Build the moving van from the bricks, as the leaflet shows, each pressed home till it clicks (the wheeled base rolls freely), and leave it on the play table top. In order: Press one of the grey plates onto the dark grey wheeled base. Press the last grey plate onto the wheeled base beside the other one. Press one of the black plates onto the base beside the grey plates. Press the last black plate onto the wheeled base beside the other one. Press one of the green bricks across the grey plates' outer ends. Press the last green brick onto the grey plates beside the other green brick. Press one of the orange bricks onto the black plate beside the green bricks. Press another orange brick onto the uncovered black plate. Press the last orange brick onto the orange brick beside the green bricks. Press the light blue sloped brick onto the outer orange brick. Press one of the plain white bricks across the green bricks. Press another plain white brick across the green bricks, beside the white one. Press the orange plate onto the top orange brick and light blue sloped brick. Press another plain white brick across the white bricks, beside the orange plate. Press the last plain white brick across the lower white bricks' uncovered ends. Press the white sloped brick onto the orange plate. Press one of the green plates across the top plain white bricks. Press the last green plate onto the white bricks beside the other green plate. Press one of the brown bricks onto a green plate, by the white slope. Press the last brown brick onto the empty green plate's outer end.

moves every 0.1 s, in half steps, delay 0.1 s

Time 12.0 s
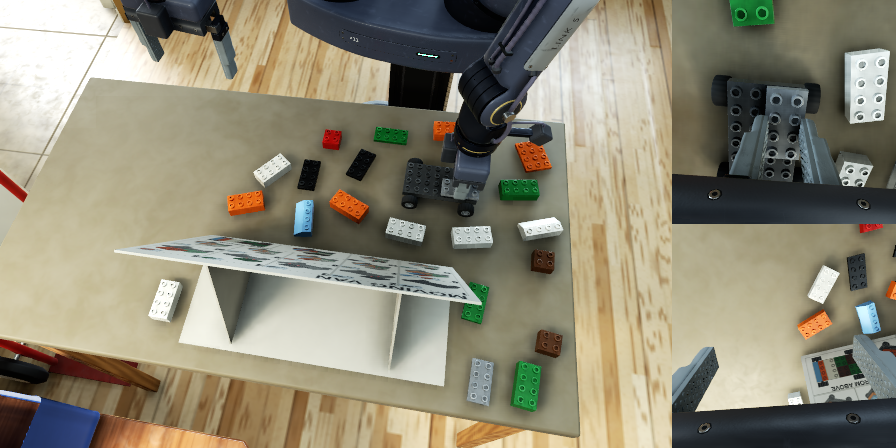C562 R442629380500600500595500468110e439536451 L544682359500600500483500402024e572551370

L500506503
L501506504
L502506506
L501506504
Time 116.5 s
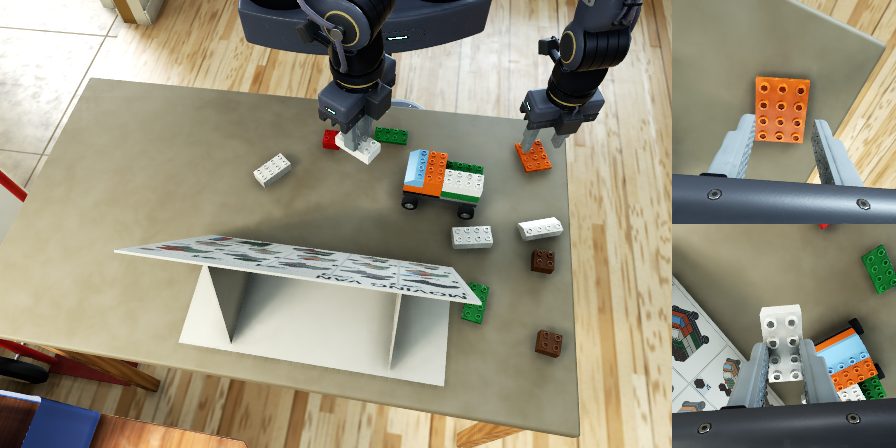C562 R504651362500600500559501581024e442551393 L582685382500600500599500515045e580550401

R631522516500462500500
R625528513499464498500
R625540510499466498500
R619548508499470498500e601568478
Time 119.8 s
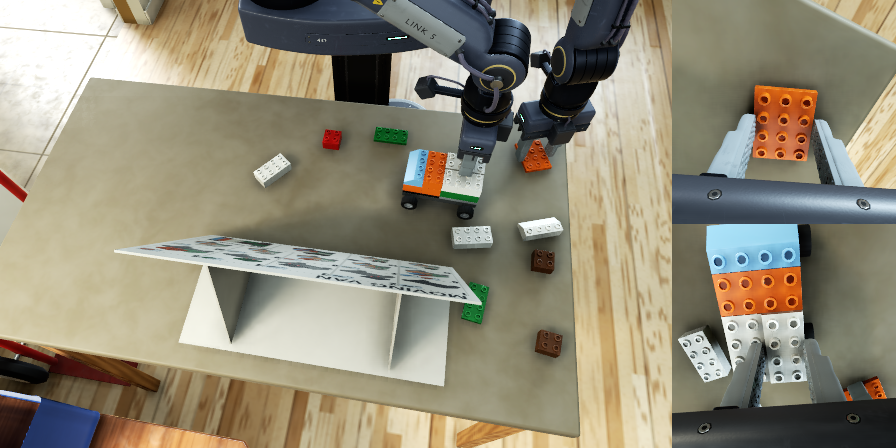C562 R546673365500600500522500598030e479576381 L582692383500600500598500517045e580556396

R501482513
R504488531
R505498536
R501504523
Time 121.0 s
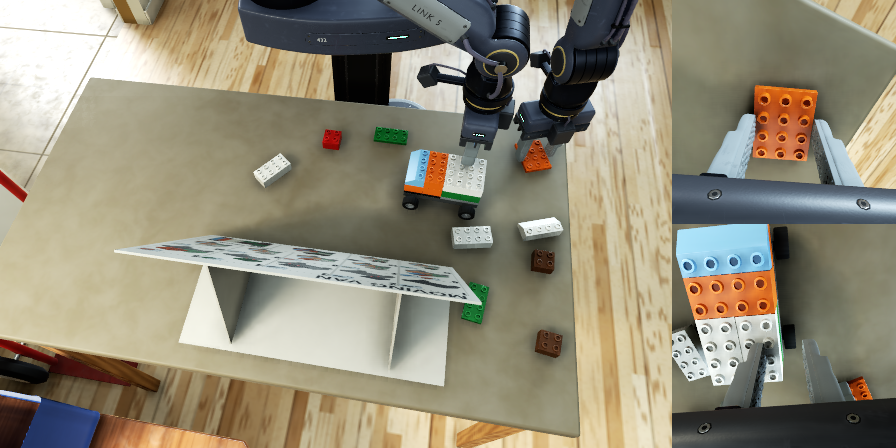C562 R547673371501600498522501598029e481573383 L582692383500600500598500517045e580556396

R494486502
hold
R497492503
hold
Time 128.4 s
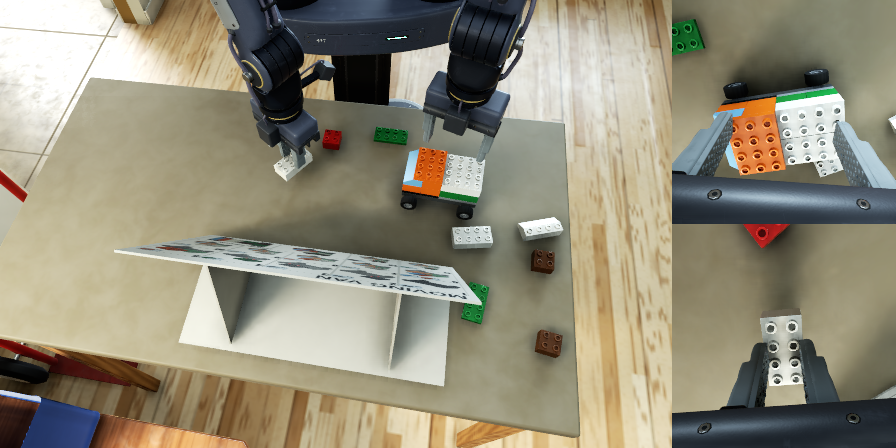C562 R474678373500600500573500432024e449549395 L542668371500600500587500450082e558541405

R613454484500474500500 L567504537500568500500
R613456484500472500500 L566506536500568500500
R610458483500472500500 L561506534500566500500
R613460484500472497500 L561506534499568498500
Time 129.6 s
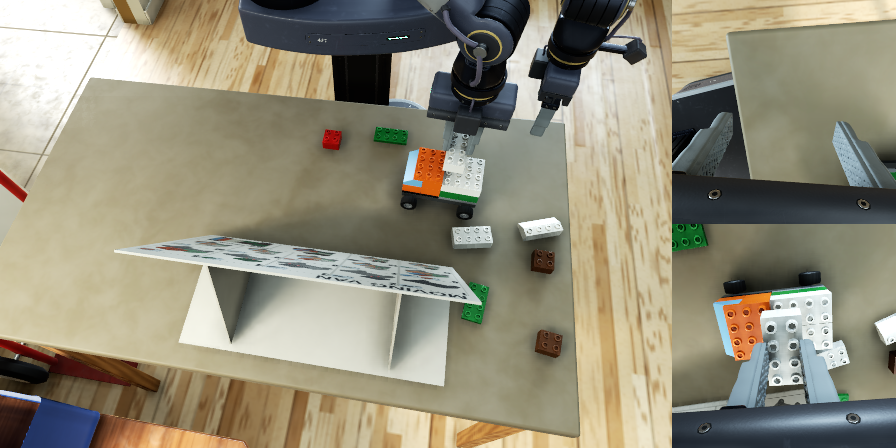C562 R541661363499600500597501476024e480559392 L582674392500600499465499406082e593543420

R504534499 L511524509502512499500
R498516501 L500514503
R497506503
L500500503500500500500
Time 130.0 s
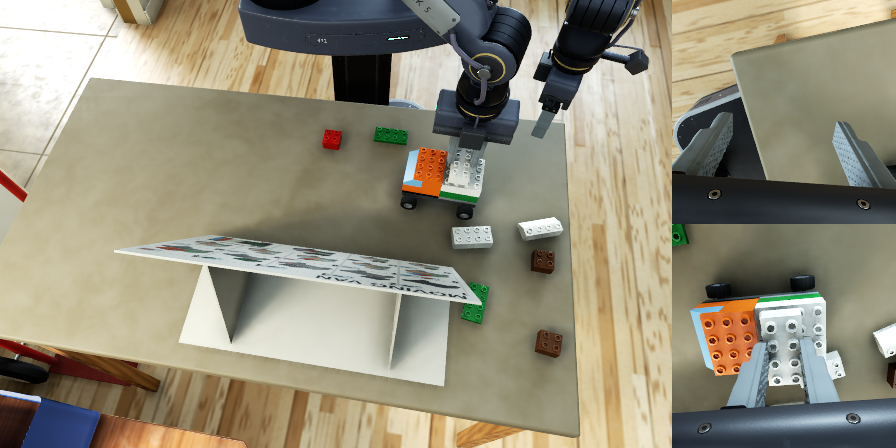C562 R543667363500600500597500478024e484564390 L584678394500600500457500410082e595546418

hold
hold
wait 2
R496498501 L497498500
hold
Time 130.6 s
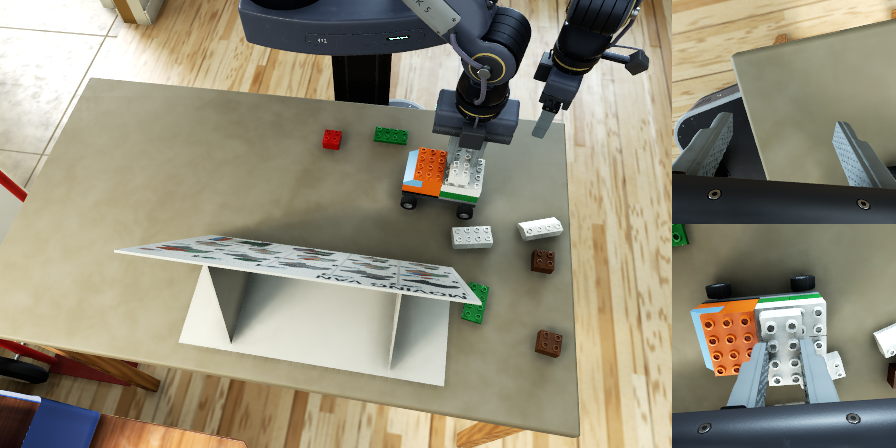C562 R543667363500600500597500478024e484564390 L585679394500600500457500410082e595546418

L496498501
hold
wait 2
R494500502
R489504502
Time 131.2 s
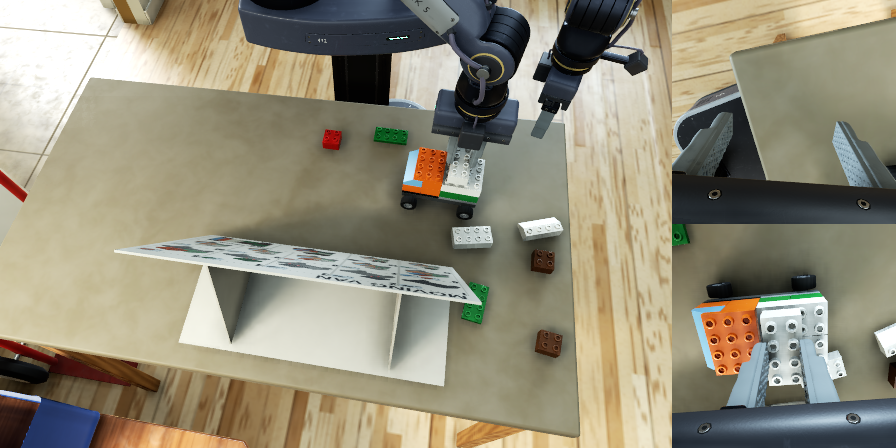C562 R542667363500600500597500478024e483564390 L584678394500600500457500410082e595546418

R487506503
R491506505
R497504505
R500504506
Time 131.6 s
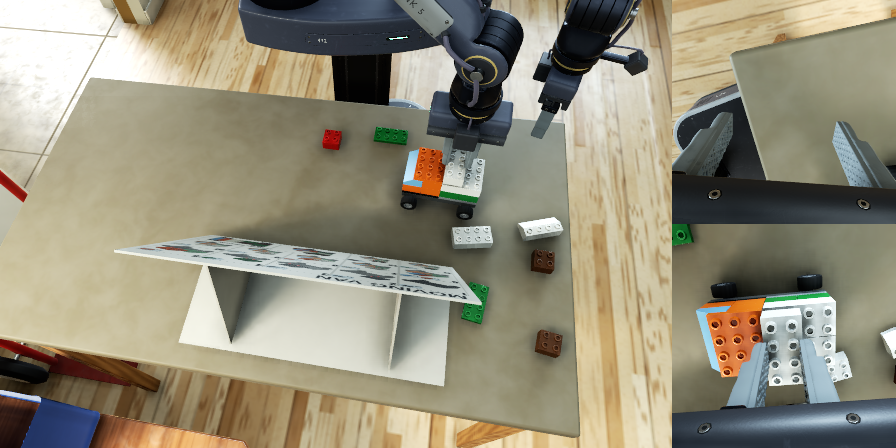C562 R541668363500600500597500478024e483563389 L584678394500600500457500410082e595546418

R498506504
R497510503
R497516503
R497520503
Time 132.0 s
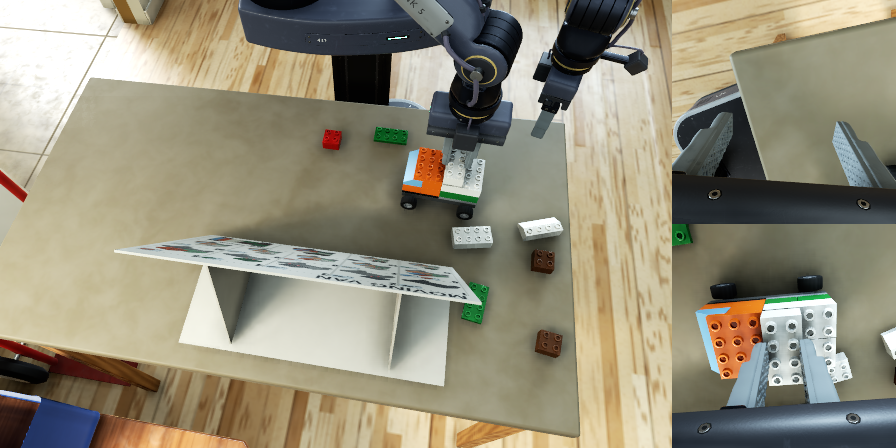C562 R541668363500600499597500478024e483563390 L584678394500600500457500410082e595546418

R496524501
R494524502
R494508502
R493498504
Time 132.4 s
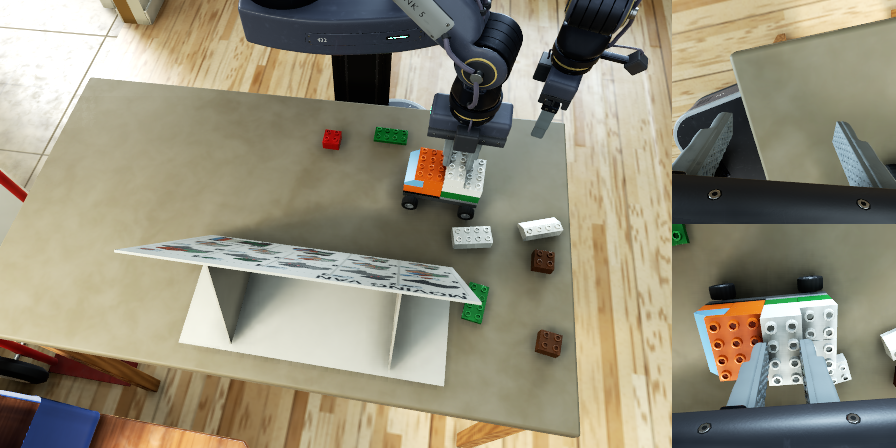C562 R541669363501600499597499478024e483564389 L584678394500600500457500410082e595546417

R495494504
R497494503
hold
hold
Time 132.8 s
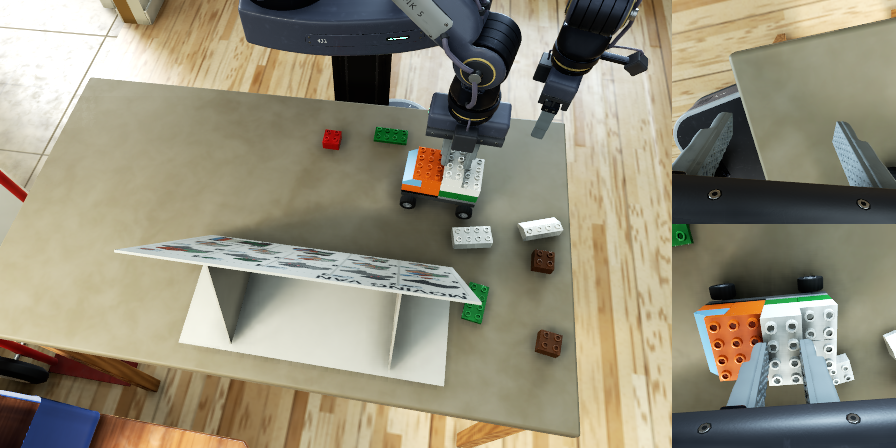C562 R541669363500600500597500478024e483564390 L584678394500600500457500410082e595546418

R498496501500500500537
hold
hold
hold
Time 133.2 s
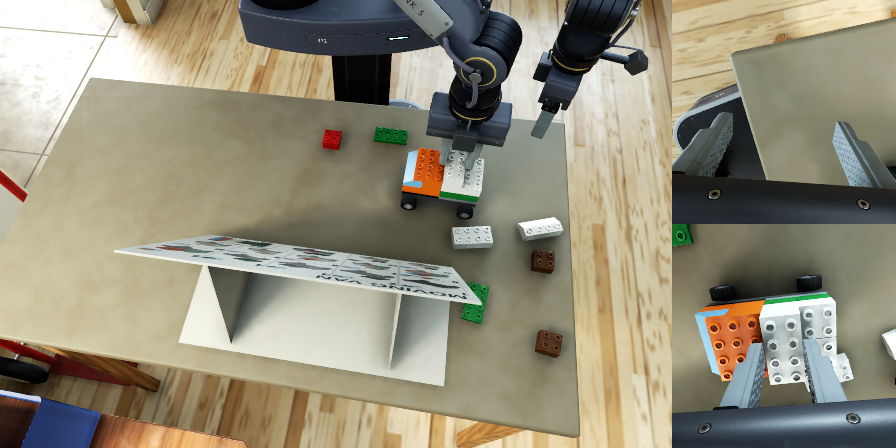C562 R541669363500600500597500478039e483563389 L584678394500600500457500410082e595546418

hold
hold
R498498501 L498496501
R498486501500498500500 L500484500499502498500
R500474494 L503470495499508498500
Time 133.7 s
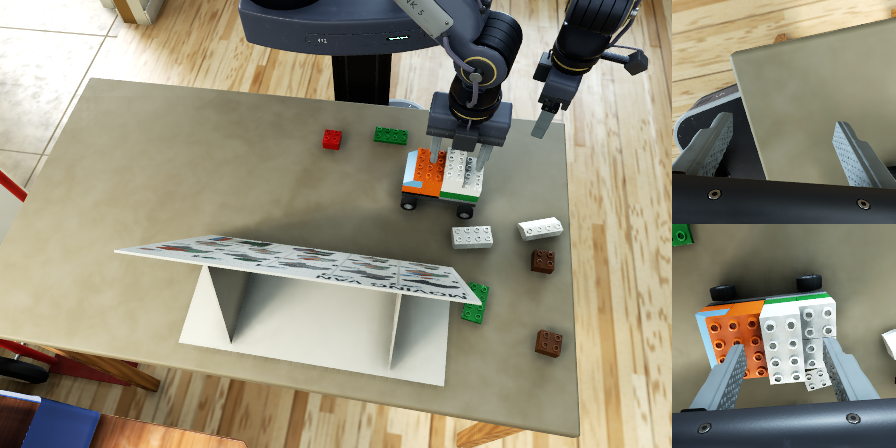C562 R541669363500600500597500478061e483563390 L584678394500600500457500410082e595546418

R508468472500494500500 L511468477500524500500
R518474445500488500500 L523474453500542500500
R525492417500482500500 L534488436500556500500
R529512406500476500500 L537498430500562500500
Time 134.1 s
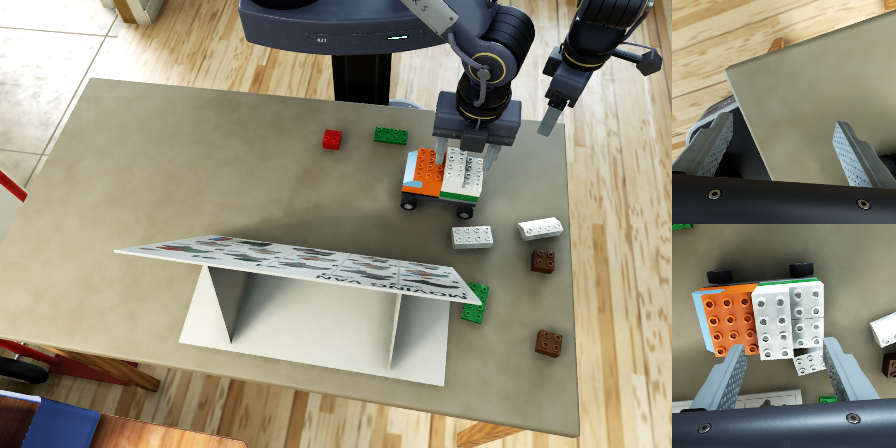C562 R543663358500600500598500482061e483565389 L587673389500600500443500418082e598544423

R522548419500474500500 L534508436500558500500
R515576444499476498500e527596471 L528518449500548500500
R506584473499484498500 L515524471500530500500
R502574490497490500500 L506526489
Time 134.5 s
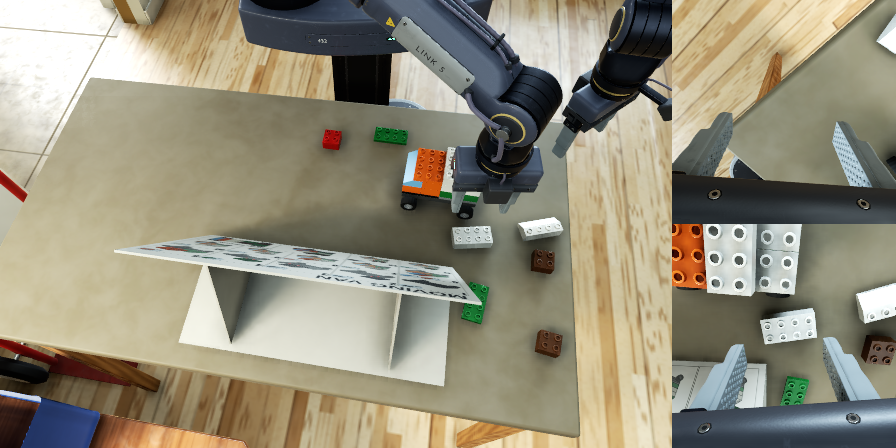C562 R548672341500600501600500499061e489582383 L594674376500600500416500446082e604551420

R500554500 L499516498
R498532501 L498504501497500500500
R497514503 L498498501
R497504503
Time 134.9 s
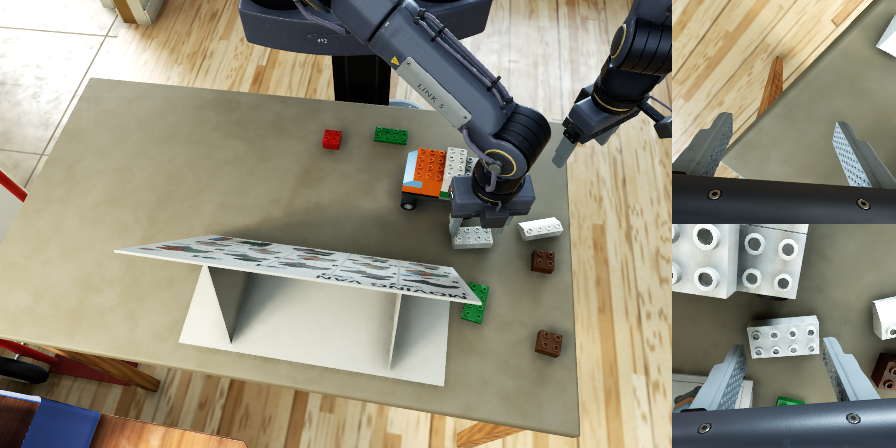C562 R548684340500600500600501504061e491590381 L595678374500600500413500451082e606555417

R498500501
hold
hold
R500506503
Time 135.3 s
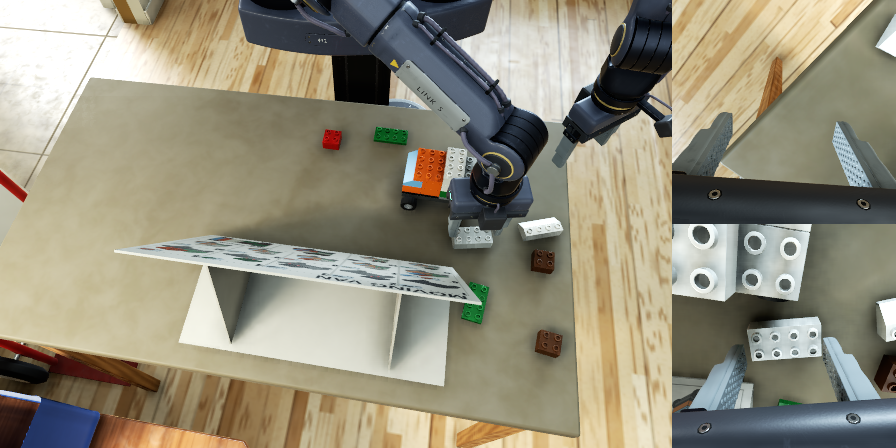C562 R548685340500600500600500503061e491591381 L595678374500600500413499451082e606554417

R500514503
R498518501
R497514500
R498510501
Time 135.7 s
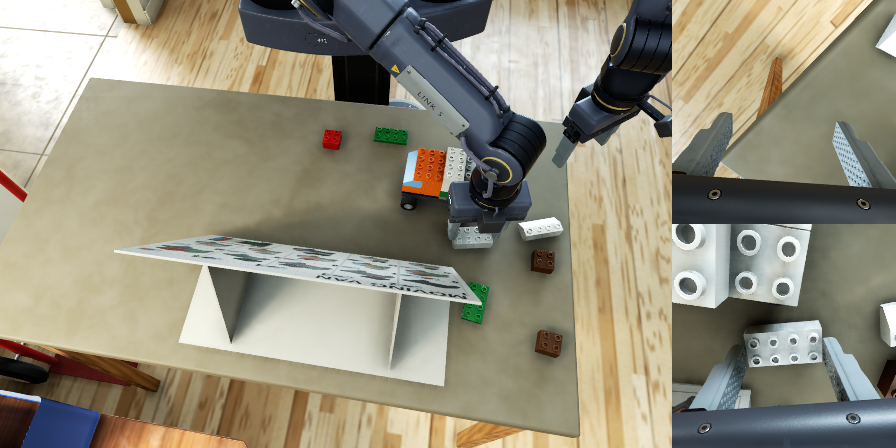C562 R548688340500600500600500503061e492593381 L595678374500600500413499451082e606554417

hold
hold
R498500504500500500484
hold
hold
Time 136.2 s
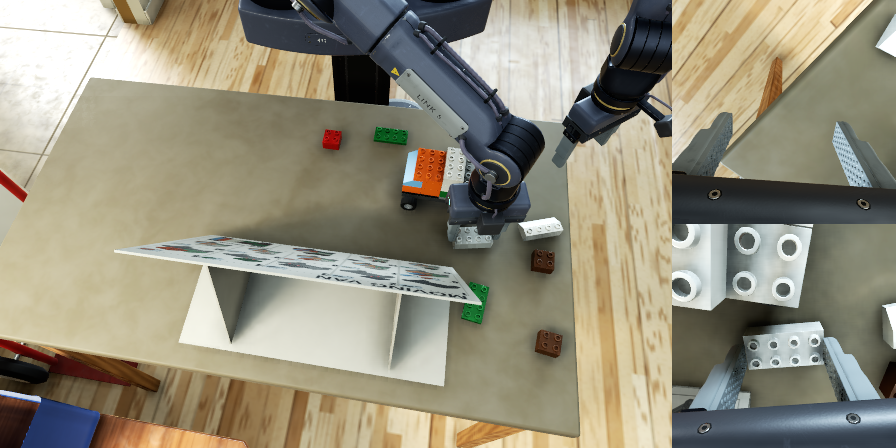C562 R548689340500600500600500503061e492594381 L595678374500600500413499451082e606554417

hold
R497498503
R497486503
R498470501500498500500
R500446503500492500500
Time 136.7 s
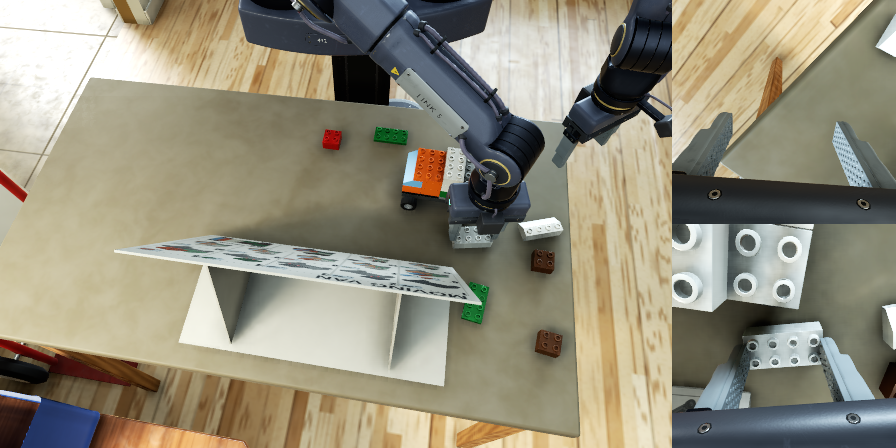C562 R548688340500600500600500503056e492593381 L595678374500600500413499451082e606555417

R498428504500480500500
R499416508500462500500
R502416514500446500500
R504422523500440500500
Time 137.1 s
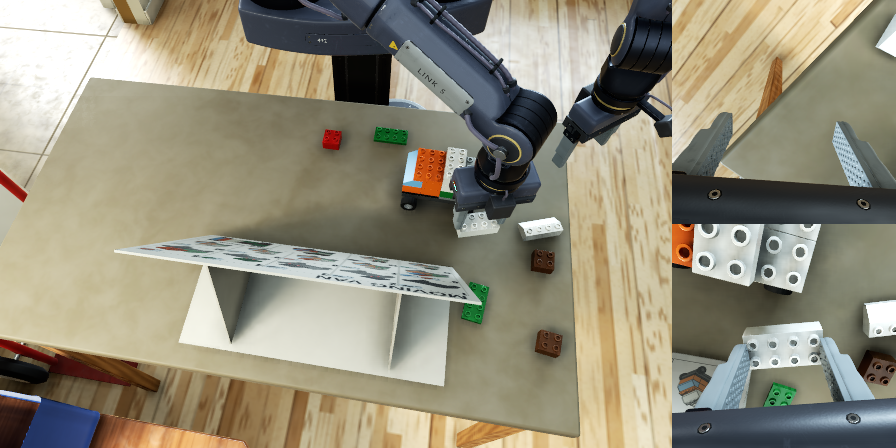C562 R549675340500600500598500518056e490584382 L595678374500600500413499451082e606554417

R506428532500438500500e481464506
R509434540501438502500
R511436549501438502500
R512450550500446500500
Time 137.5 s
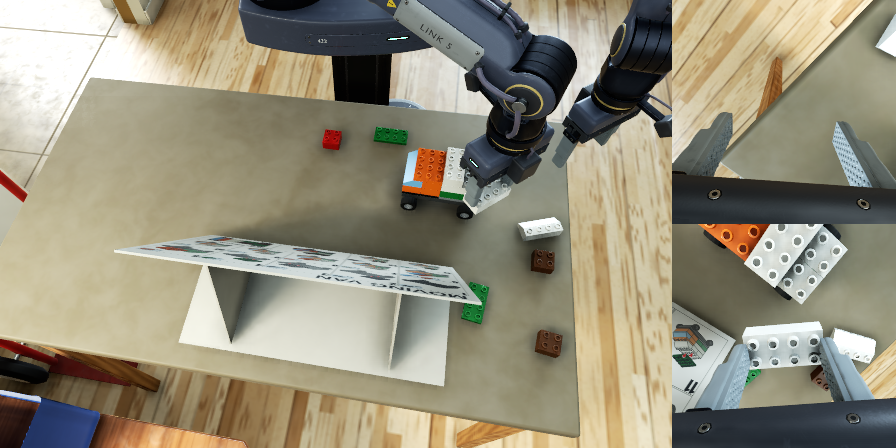C562 R550660346500600500582500558056e486576384 L595678374500600500413499451082e606555418

R511470549500458500500
R505496530502476499500
R501514513502490499500
R497516503
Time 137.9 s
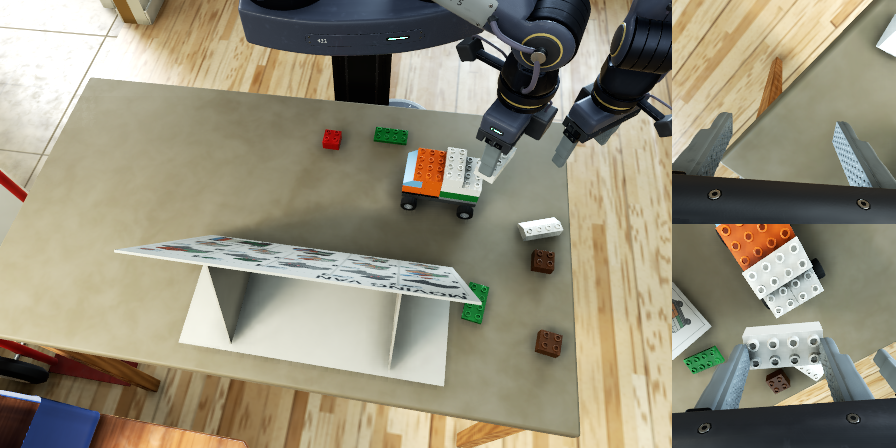C562 R553653355500600500561500580056e485570386 L595678374500600500413499451082e606555418

hold
hold
hold
B499503496
B498510484
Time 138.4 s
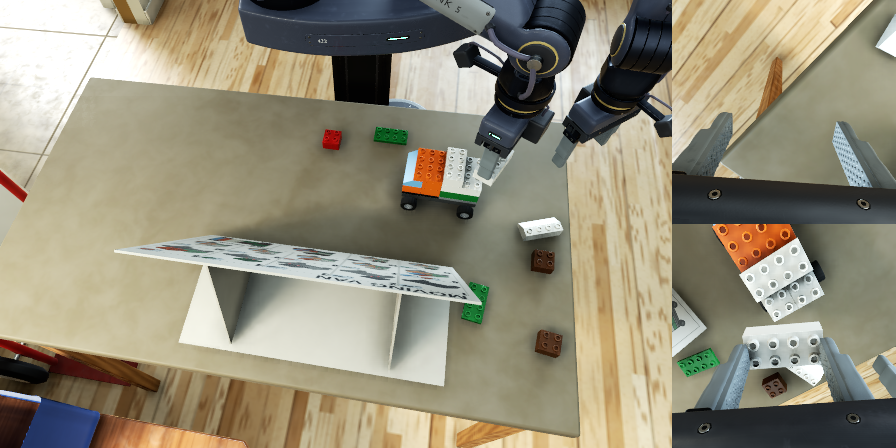C562 R552656355500600500560500580056e485571386 L595678374500600500413499451082e606555417

B496521466
B494532449
B492539438
B492543431
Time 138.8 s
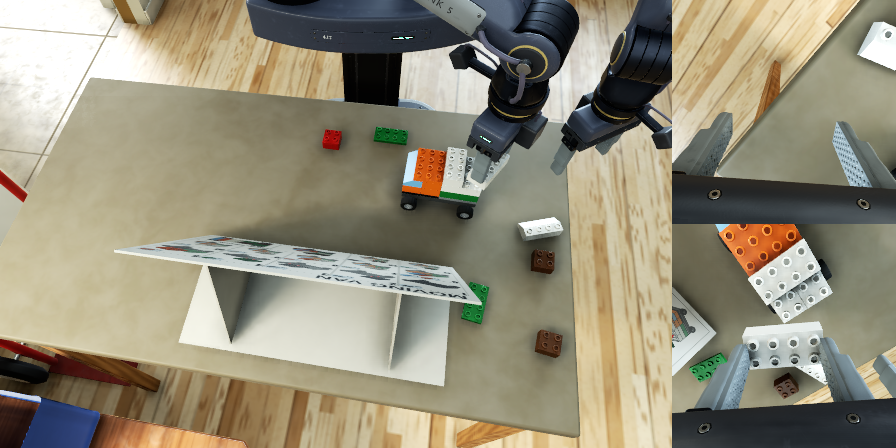C562 R550656353500600500566500575056e485571389 L594678368500600500409500458082e608555411

B492543431
B493538437
B494532447
B496522464
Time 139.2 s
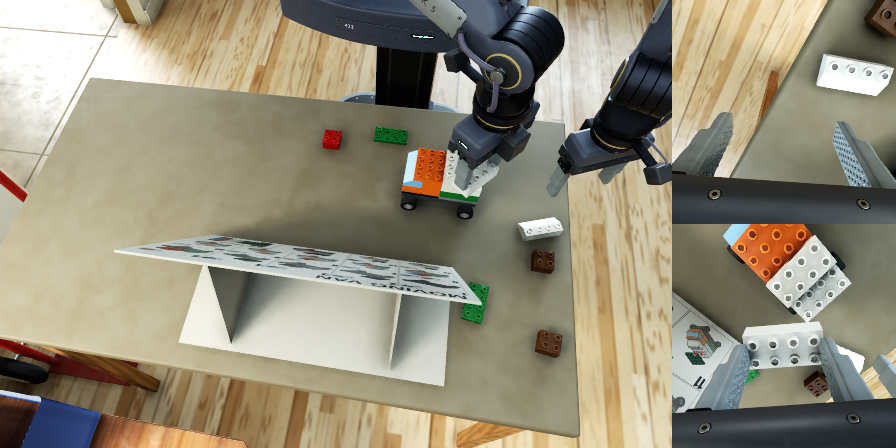C562 R544656349500600500579500561056e487571397 L591678356499600500403499476082e612555395

R497498503 B497512481
hold
hold
hold
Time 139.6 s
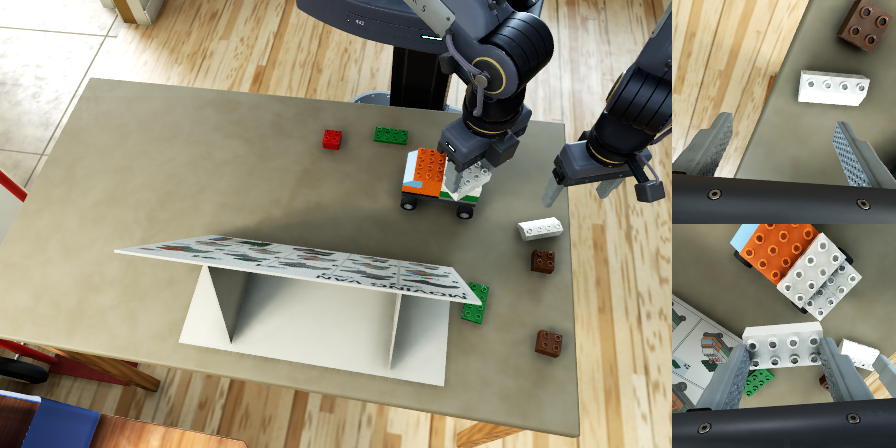C562 R542656348500600500583500555056e488571400 L588678352500600500401499483082e613555389

hold
hold
hold
hold
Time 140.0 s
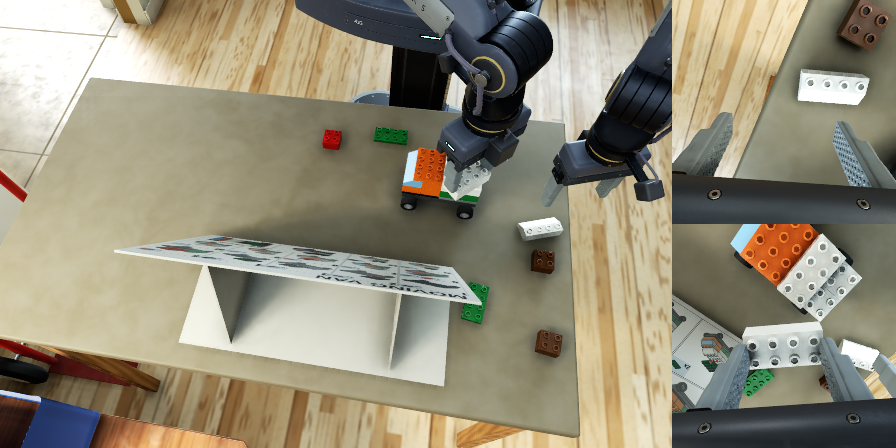C562 R542656348500600500583500556056e488571400 L588678352499600500401499483082e613555389

R500486503500498500500 L498484501
R502476506500494500500 L493474498
R509480519500480500500 L473482484
R516496531500464500500 L451504471
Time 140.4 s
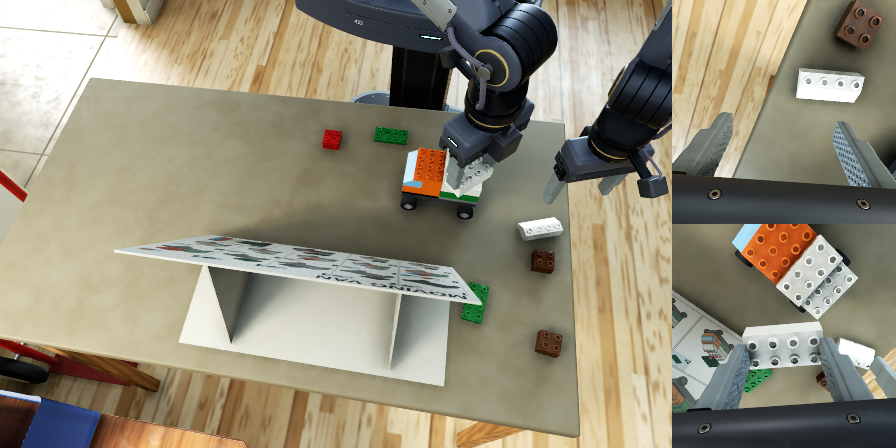C562 R542653348500600500581500558056e488570400 L588675351500600500401499483082e613553390

R522514537500450500500 L445528468
R524524540500442500500 L455542473
R523532541500438500500 L474542485
R522534537500440500500 L489530496
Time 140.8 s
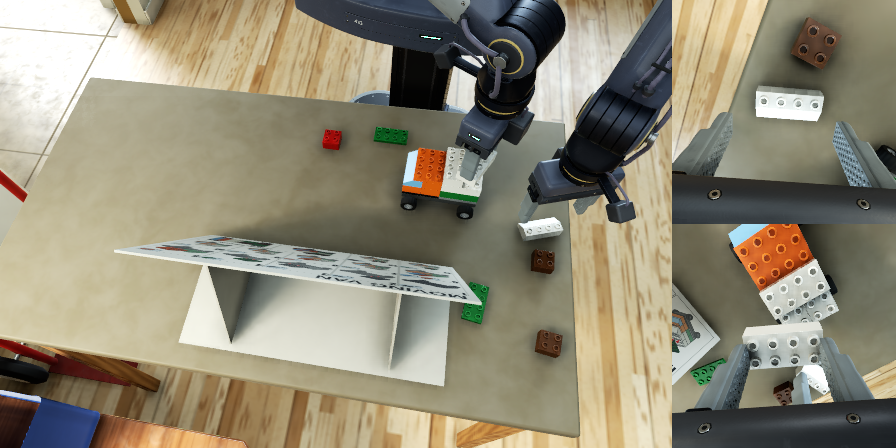C562 R547656356500600500556500583056e488570400 L578682345500600500401500483082e608559382

R516536531500448500500 L500516503
R511536522500458500500
R505532512499476498500
R501526504499490498500
